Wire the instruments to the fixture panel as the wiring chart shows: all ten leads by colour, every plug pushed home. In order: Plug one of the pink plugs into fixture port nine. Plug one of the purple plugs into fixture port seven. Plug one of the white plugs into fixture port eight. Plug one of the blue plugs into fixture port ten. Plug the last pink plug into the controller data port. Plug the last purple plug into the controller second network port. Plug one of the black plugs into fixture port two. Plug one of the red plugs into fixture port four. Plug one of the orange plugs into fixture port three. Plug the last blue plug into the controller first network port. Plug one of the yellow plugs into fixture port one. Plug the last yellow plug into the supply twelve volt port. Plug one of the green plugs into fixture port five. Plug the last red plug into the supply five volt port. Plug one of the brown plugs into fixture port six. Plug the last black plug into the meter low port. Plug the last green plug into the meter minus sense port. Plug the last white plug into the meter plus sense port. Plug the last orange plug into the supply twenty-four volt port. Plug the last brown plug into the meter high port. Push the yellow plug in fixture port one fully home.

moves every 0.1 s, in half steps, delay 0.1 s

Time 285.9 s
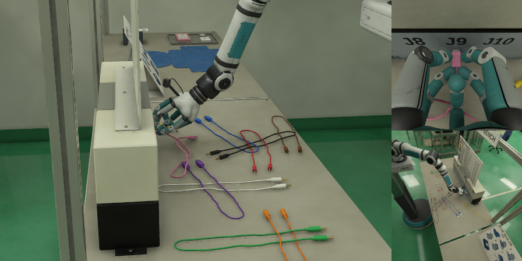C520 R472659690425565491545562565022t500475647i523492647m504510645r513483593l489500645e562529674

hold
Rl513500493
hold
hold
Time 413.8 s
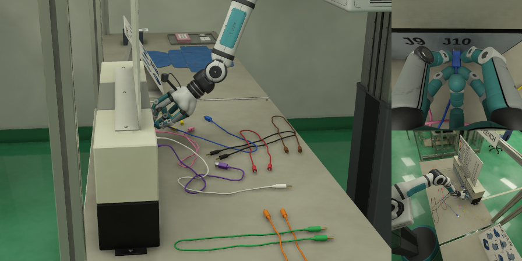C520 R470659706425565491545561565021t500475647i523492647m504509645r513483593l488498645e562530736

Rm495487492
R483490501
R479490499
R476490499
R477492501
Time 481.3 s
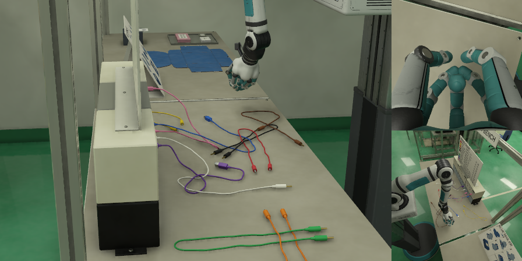C520 R541656787480583552579545459022t500475647i523493647m505509643r513483593l495502644e549502754

R501550523500504500500
R499548518500504500500
R499544516500504500500
R500538511
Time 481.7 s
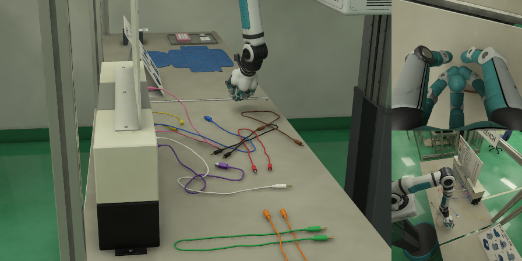C520 R540666791482583553578545456022t500475647i523493647m505509643r513483593l495502644e546513758

R502530507
R503520503
R501510501
hold
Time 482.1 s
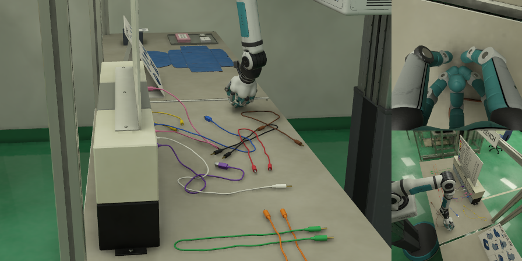C520 R540671792482583553578545456022t500475647i523493647m505509643r513483593l495502644e545518759

R501500501
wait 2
Rm500501501l494495501
Rm505506503
Rm506507503l494495501
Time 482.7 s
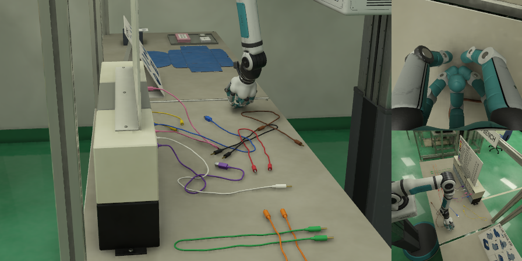C520 R540672792482583553578545456023t500475647i523493647m506510644r513483593l492499644e545518759

Rl493496501
Rm503503501l492497502
Rm503503501l492497502
Rm503504501
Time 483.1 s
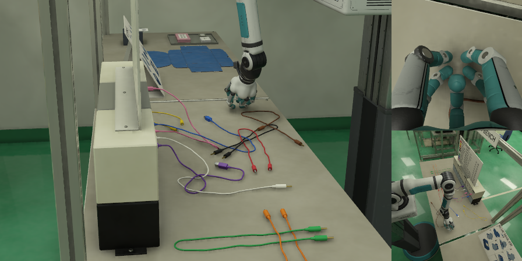C520 R540672792482583553578545456027t500475647i523493647m511515646r513483593l484495646e545518759

Rm504505502l496498501
Rm503506502l495498501
Rm502505502l494498501
Rm500504502
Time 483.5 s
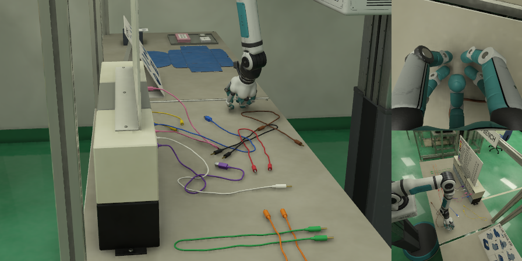C520 R540671792482583553578545456029t500475647i523493647m513517647r513483593l480493646e545518759

Rm499504502l496500501
Rm498503502l498501502
R503494500m497502502l500503502
R503484500
R503472497500504500500m500498498l503501499
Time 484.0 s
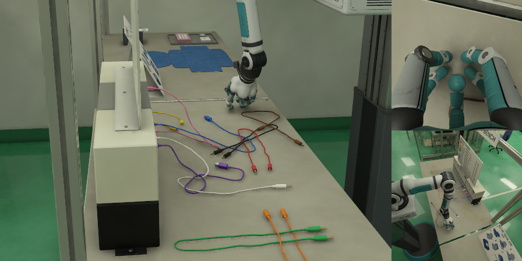C520 R541671792482583553578545456029t500475647i523493647m511519648r513483593l478494648e545516758

R504462487501508501500l503499498
R507458466504516504500
R512458443506524505500m501500500
R514466423504534504500
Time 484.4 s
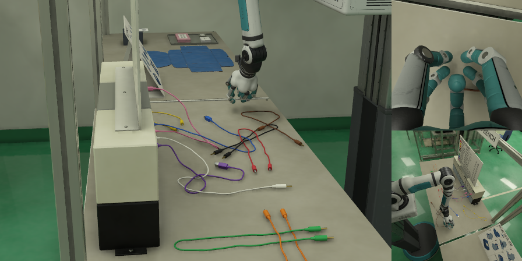C520 R541664788484582555574547452028t500475647i523493647m511516646r513483593l481494647e547511753

R517474412504540504500
R519478406502544504500
R519480403499546504500
R519482400494548503500
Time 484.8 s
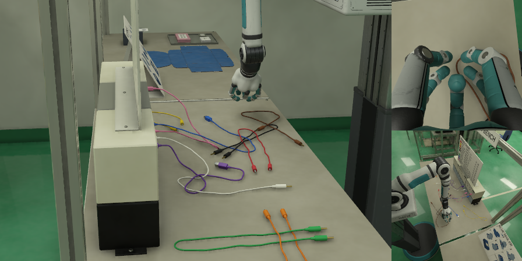C520 R546657767499580560553552432028t500475647i523493647m512516647r513483593l481494647e554505730

R521480392490552502500
R523480390486552501500
R519488397483548501500
R517502414482542499500
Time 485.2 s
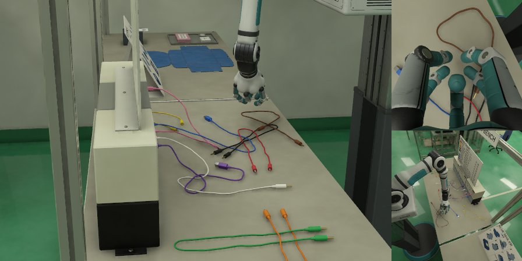C520 R551653743518584551523547415028t500475647i523493647m512516647r513483593l481494647e559501721

R512514437484532499500
R508524461489522500500
R505526483
R503520497496504499500
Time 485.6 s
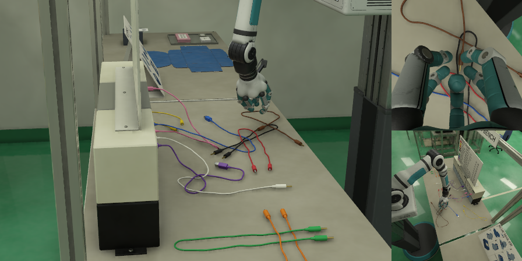C520 R554657730527588539504539408028t500475647i523493647m512516647r513483593l481494647e559504719

R500510500
hold
R503500503500500500500
hold
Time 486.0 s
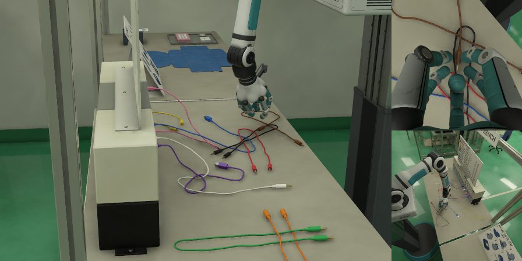C520 R554659730528588537504538408028t500475647i523493647m512516647r513483593l481494647e559505720

R502500504
R505504507500504500500
R510512510500506500500
R516524515500510500500
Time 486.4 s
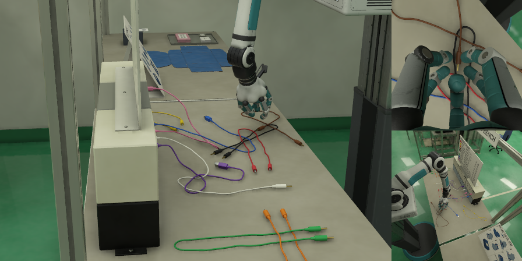C520 R554660730529588537503538408028t500475647i523493647m512516647r513483593l481494647e558506720

R519532518500512500500
R518538516500510500500
R513538512499508501500
R509532508
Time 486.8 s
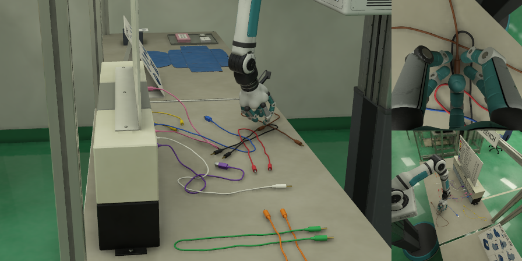C520 R557667733532588535496538408028t500475647i523493647m512516647r513483593l481494647e556512721

R506522505500502500500
R501514501
R501508501
Rm498503501l498502501
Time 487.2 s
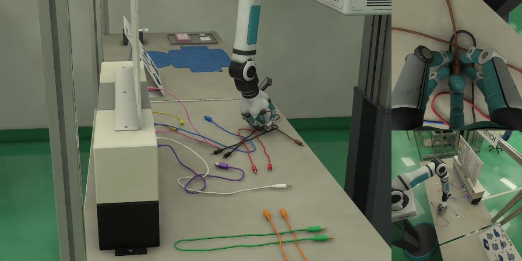C520 R558672734532588535494538408028t500475647i523493647m513515646r513483593l482492646e555517722

Rm497505502l496504502
Rm496508503l495506503
Rm494510503l493508503
Rm491498500l505507500
Rm489490492l513508492
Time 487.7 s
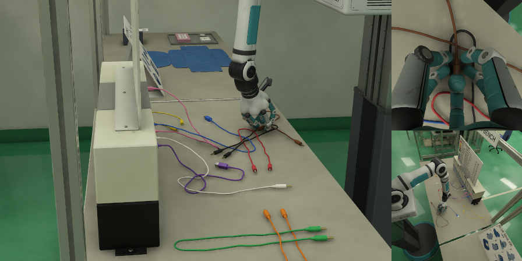C520 R558672734532588535494538408028t500475647i523493647m513515647r513483593l482493647e555516722

Rm489490492
Rm494495495l506503495
Rm494498497l503504498
Rl504505498
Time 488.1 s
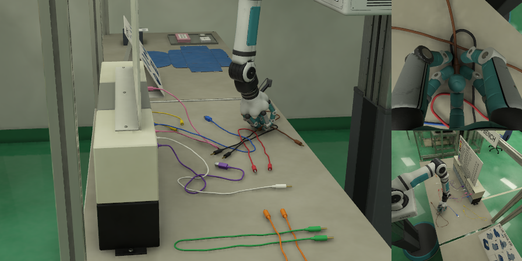C520 R558673734532588534494538408023t500475647i523493647m508509643r513483593l488496643e555517722

Rm493497497l505505497
hold
hold
hold
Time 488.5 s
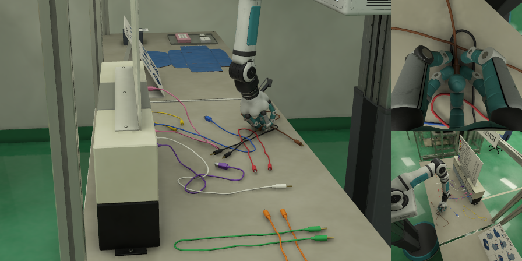C520 R558672734532588534494538408023t500475647i523493647m507510644r513483593l488496644e555517722

Rm494491495l510503495
Rm492489491l513504491
hold
Rl511506492
Rm490493493
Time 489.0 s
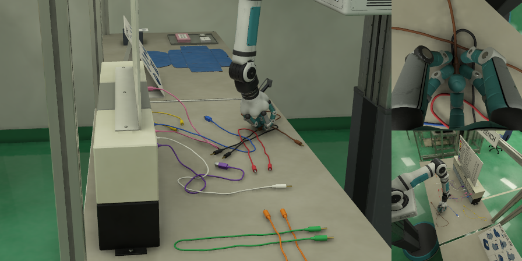C520 R558673734532588534494538408022t500475647i523493647m509507643r513483593l490494643e555517722

Rl510508493
hold
hold
hold
R501494501
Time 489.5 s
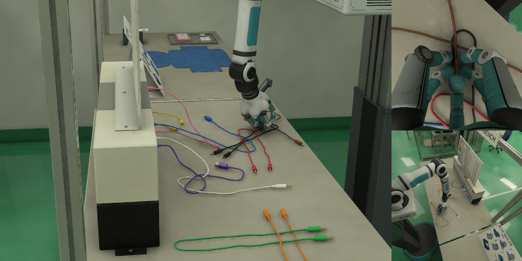C520 R558673734532588535494538408022t500475647i523493647m508508643r513483593l490495643e555517722

R501488501
R501482501
R503476503
R502474504
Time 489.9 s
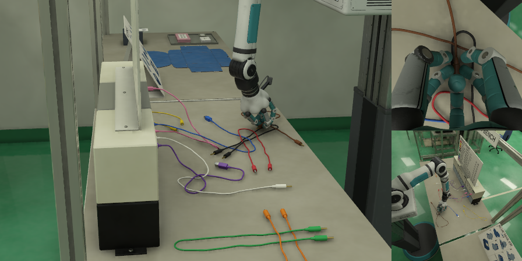C520 R559669734532588534494538408022t500475647i523493647m508508643r513483593l490495643e556514722

R500472503
R501476501
R501480501
R503488503
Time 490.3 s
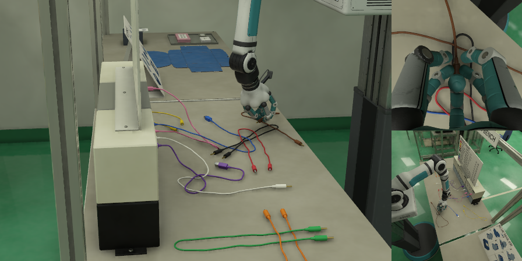C520 R558665734532588534494538408022t500475647i523493647m508508643r513483593l490495643e556510722

hold
hold
R495498509500504500500
R488496516500506500500
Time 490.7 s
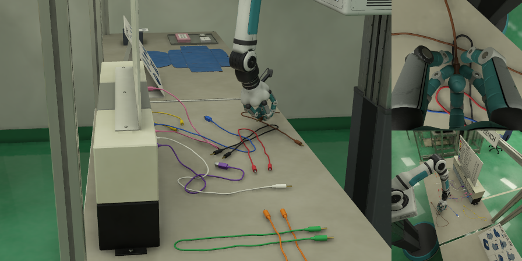C520 R558664734533588534493538408022t500475647i523493647m508508643r513483593l490495643e556509723

R480496528500510500500
R472494536499516501500
R465494544499520501500
R461496548500520500500
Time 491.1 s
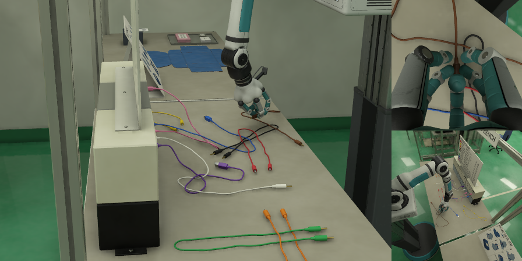C520 R552663741536588530483538409022t500475647i523493647m508508643r513483593l490495643e552509732

R466506542500518500500
R474518534501514501500
R485526522501508501500
R492530512500504500500
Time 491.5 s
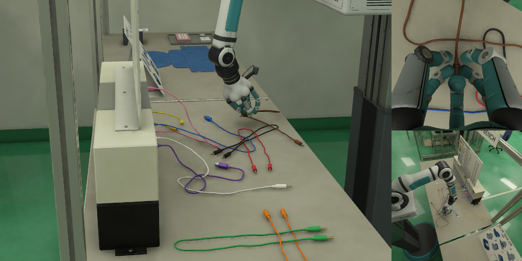C520 R546667748539588526473538412022t500475647i523493647m508508643r513483593l490495643e549513740

R497528506
R500522503
R503512503
R501506501
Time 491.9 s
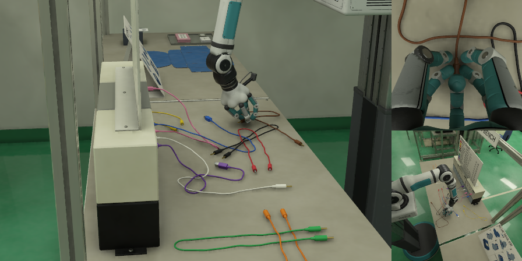C520 R545672749540588526472538412022t500475647i523493647m508508643r513483593l490495643e548518740

R501502501
hold
hold
Rm504506500l493498500
hold
